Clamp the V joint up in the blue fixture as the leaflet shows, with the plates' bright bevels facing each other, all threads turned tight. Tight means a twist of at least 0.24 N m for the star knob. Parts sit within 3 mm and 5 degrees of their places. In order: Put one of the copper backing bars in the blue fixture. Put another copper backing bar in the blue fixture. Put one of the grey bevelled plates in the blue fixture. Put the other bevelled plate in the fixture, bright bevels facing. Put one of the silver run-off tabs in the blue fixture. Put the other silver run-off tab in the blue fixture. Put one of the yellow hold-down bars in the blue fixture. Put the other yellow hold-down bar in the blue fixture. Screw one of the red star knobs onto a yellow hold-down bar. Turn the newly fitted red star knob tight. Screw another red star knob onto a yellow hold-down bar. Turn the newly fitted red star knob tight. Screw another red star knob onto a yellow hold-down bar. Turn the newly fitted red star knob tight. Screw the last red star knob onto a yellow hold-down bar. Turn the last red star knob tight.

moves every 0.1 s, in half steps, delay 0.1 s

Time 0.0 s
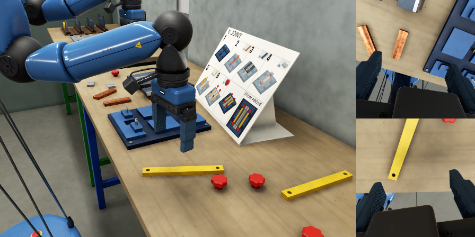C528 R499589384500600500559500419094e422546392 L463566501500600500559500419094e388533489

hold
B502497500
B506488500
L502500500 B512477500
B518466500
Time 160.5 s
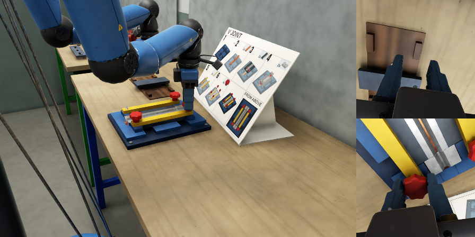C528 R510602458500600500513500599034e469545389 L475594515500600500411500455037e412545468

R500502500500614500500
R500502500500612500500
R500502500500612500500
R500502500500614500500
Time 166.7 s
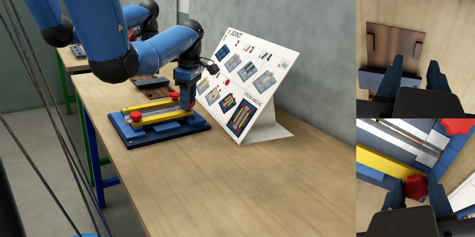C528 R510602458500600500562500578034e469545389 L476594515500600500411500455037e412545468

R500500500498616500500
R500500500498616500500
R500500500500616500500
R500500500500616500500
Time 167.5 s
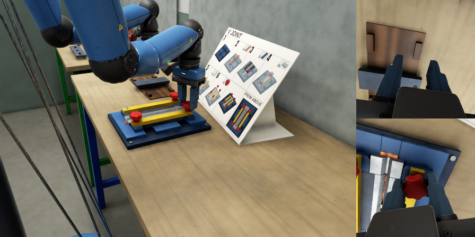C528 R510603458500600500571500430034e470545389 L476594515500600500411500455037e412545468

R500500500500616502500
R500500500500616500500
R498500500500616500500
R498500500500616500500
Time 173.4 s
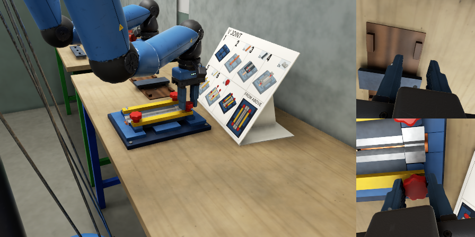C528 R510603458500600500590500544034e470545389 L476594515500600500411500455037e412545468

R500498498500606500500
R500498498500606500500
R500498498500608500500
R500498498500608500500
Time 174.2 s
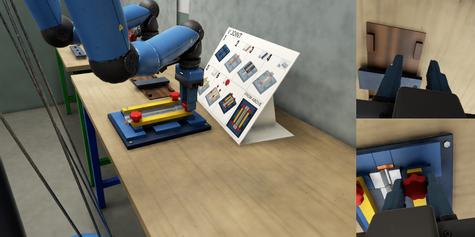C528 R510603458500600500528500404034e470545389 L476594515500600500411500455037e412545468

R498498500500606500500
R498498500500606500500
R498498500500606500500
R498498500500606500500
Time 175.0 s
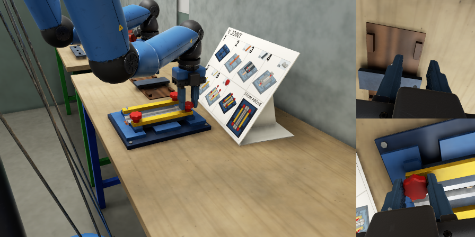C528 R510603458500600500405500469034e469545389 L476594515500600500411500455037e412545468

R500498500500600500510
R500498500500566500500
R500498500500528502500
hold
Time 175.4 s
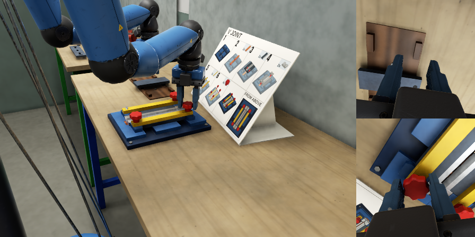C528 R510603458500600500404500529044e469545389 L476594515500600500411500455037e412545468

hold
hold
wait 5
R498500500500454498500
R498500500500408500500
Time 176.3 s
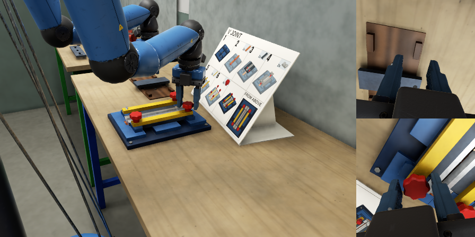C528 R510603458500600500403500525044e470545389 L476594515500600500411500455037e412545468

R500500500500394500500
R500500500502392500500
R500500498500392500500
R500498498500392500500
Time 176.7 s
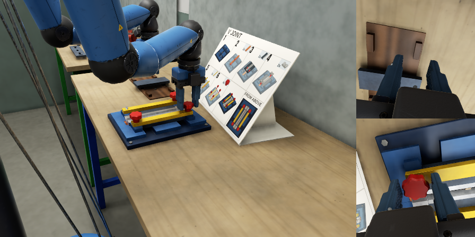C528 R510603458500600500421500438044e469545389 L476594515500600500411500455037e412545468

R500498500500392500500
R500500500500392500500
R500500500500392500500
R500500500500392500500
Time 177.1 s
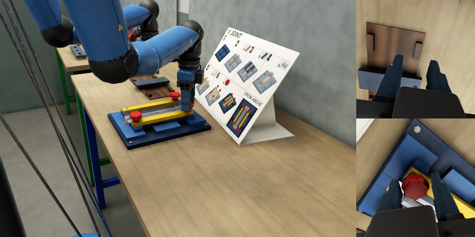C528 R510603458500600500493500400044e469545389 L476594515500600500411500455037e412545468

R500500500500392500500
R500498500500392500500
R500498500500394500500
R500500500500392500500
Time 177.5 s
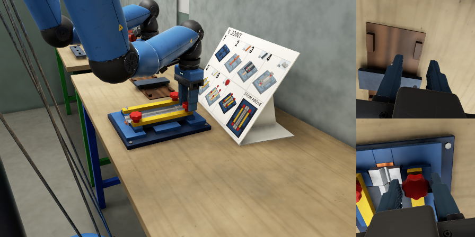C528 R510603458500600500569500427044e470545389 L476594515500600500411500455037e412545468

R500500500500392500500
R500500500500392500500
R500498500500392500500
R500498498500392498500
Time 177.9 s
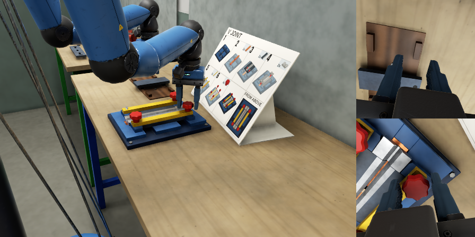C528 R510603458500600500600500502044e470545389 L476594515500600500411500455037e412545468

R500500498500392498500
R498500500500392500500
R500500500500392500500
R500500500500392500500
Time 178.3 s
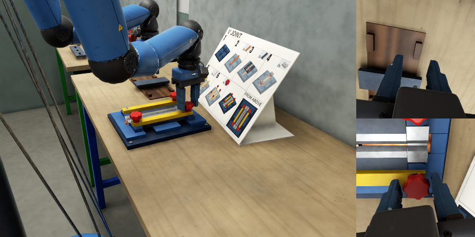C528 R510603458500600500566500575044e469545389 L476594515500600500411500455037e412545468

R500500500500392500500
R500498500500400500460
R500498500500436500460
R500500500500472500460
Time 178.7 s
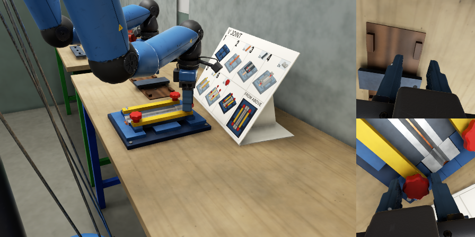C528 R510603458500600500506500600044e469545389 L476594515500600500411500455037e412545468

hold
hold
R500498498500500500465
hold
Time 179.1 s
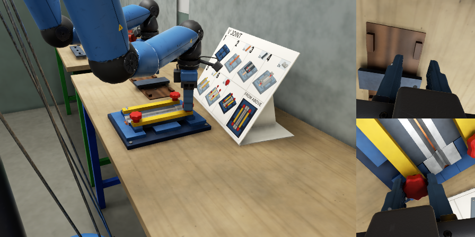C528 R510603458500600500499500600034e469545389 L476594515500600500411500455037e412545468

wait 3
R500498500500546500500
R500498500500592500500
R500498498500606500500
R500498498500608500500
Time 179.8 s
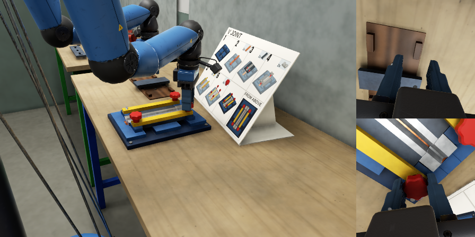C528 R510603458500600500533500594034e469545389 L476594515500600500411500455037e412545468

R500498498500608500500
R500500498500608500500
R500500498500608500500
R500500498500608500500
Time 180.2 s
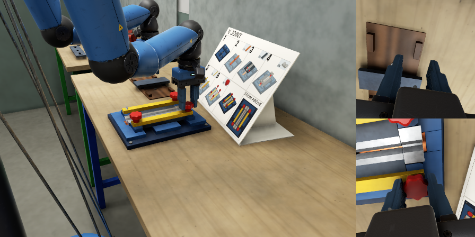C528 R510603458500600500592500539034e469545389 L476594515500600500411500455037e412545468

R500500498500606500500
R500500498500606500500
R500500498500608500500
R500500498500608500500
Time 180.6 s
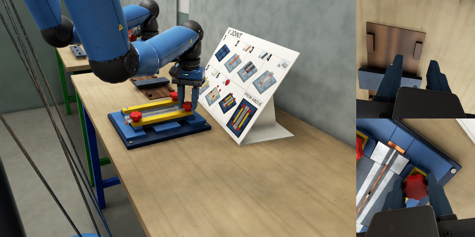C528 R510603458500600500591500459034e470545389 L476594515500600500411500455037e412545468

R500500498500608500500
R500500498500608500500
R500500498500608500500
R500500498500604500500
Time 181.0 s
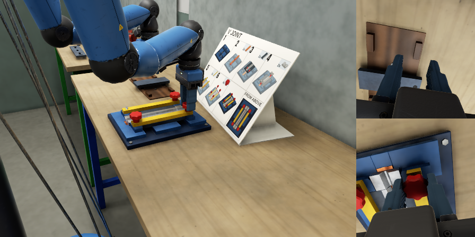C528 R510603458500600500521500402034e470545389 L476594515500600500411500455037e412545468

R500500498500584500500
R500500498500564500500
R500498498500556500500
R500498498500556500500
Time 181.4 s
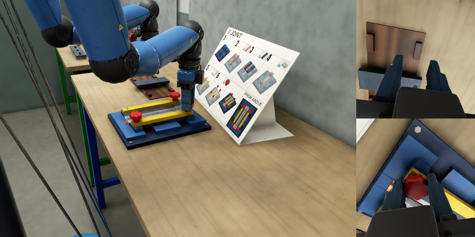C528 R510603458500600500467500405034e470545389 L476594515500600500411500455037e412545468

R500498498500556500500
R500498498500554500500
R500498498500554500500
R500498498500556500500
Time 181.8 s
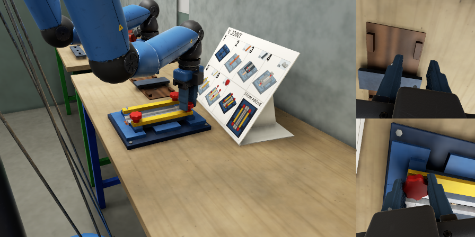C528 R510603458500600500429500430034e469545389 L476594515500600500411500455037e412545468

R500498498500558500500
R498498499500554500500
R498498500500534500500
R500498500500516500500
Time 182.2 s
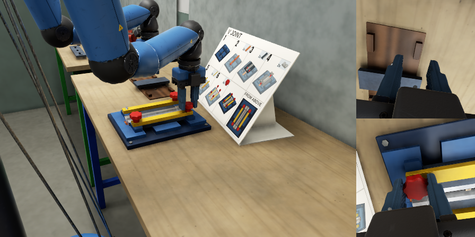C528 R510603458500600500408500461033e469545389 L476594515500600500411500455037e412545468

hold
hold
R500498498500506500511
hold
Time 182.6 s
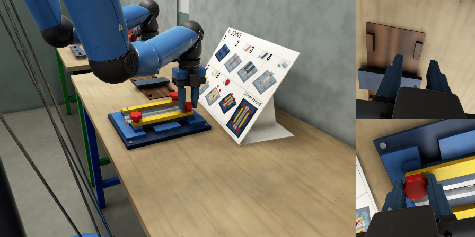C528 R510603458500600500407500463033e469545389 L476594515500600500411500455037e412545468

hold
hold
L498500500500500500515
R498492500 L491502513500494500500
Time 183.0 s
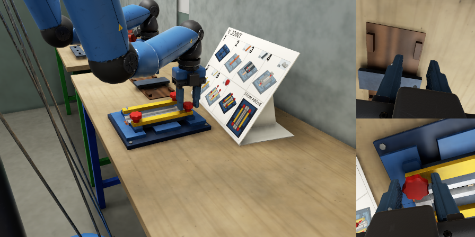C528 R510603458500600500406500465044e469545389 L475594515500600500411500455037e412545468

R500482500 L478504528500486500500
R507472494 L461508552500476500500
R515464486 L443514573500468500500
R530468470 L432516586500460500500
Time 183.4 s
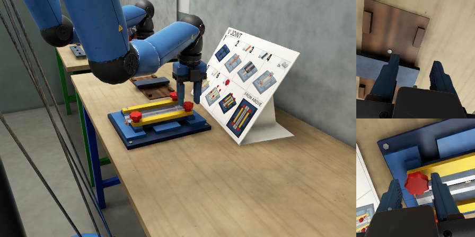C528 R512597456500600501406500465044e470545388 L467596526500600500420500440052e410545471

R547476456 L426516594500456500500
R559488445 L425516598502456500500
R561496444 L425516598502454501500
R545500456 L425516598500454502500
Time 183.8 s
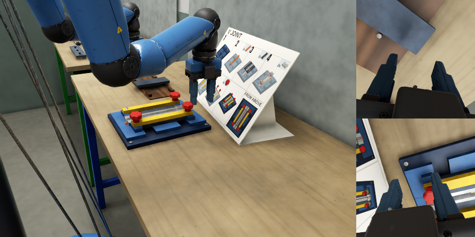C528 R524594445500600501406500465044e472545385 L451600548500600500445500417052e409543480

R528498473 L425516598500454502500
R511498487 L425516600502454500500
L425518598502456500500
L434518586502462501500
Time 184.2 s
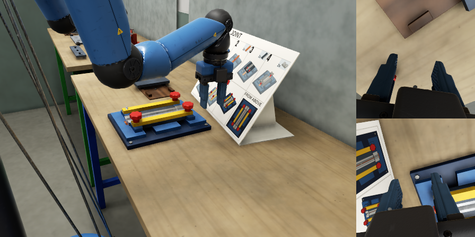C528 R527594441500600501406500465044e472545384 L434604569501600499477500403052e407537495

R500500500 L446518568502468501500
L466516545500480500500
L483512523500490500500
L496506507
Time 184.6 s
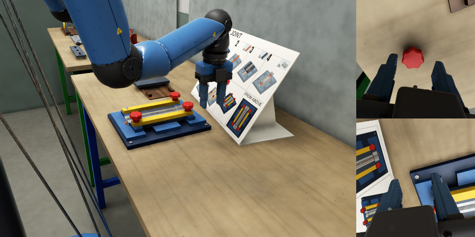C528 R527594441500600500406500465044e472545384 L426608580501600499494499400052e406531505

hold
L500498500
hold
L500500500
L500508500
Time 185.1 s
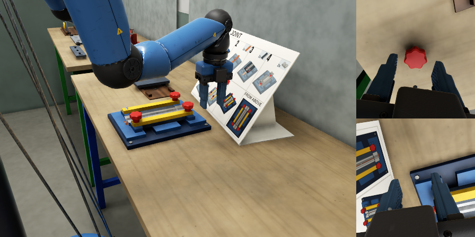C528 R527594441500600500406500465044e472545384 L426608581500600500494500400052e406531505

L500516500
L500524500
L500528500
L500524500
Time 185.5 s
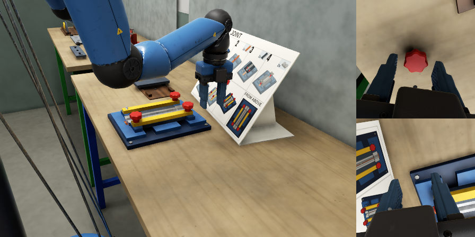C528 R527594441500600500406500465044e472545384 L426613581500600500494500400052e406530507

L500516500
L500508500502498501500
hold
L500500498500500500500
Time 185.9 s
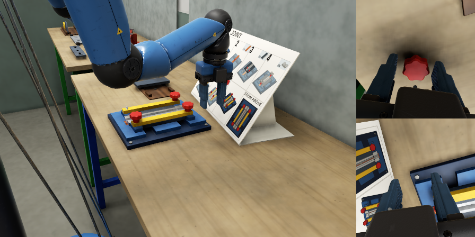C528 R527594441500600500406500465044e472545384 L426616581500600500494500400052e407529508

L500498500500500500460
L500498500500500500460
L500500500500500500460
hold
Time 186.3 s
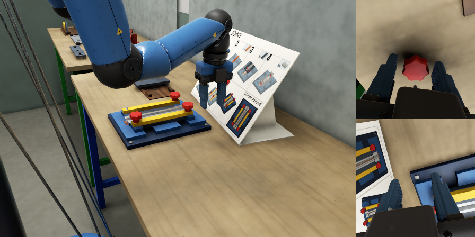C528 R527594441500600500406500465044e472545384 L426616581500600500495500400052e407529508

hold
L500498500500500500463
hold
hold
hold
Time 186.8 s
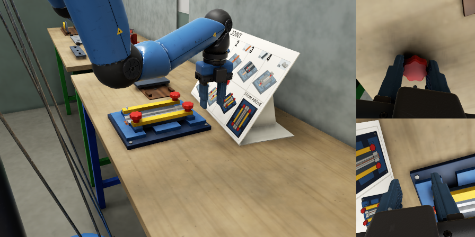C528 R527594441500600500406500465044e472545384 L426616581500600500495500400034e407529508

L500488500
L500476498
L502460489500494500500
L505448478500486500500
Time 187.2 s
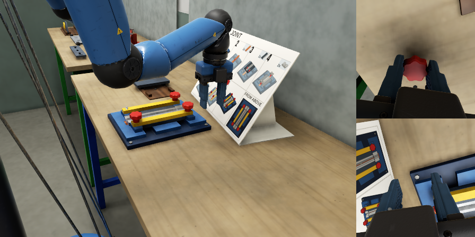C528 R527594441500600500406500465044e472545384 L426611580500600501497501400034e406532505

L514450454500470500500
L523460425498452500500
L530474400498436500500
L533482387500424498500
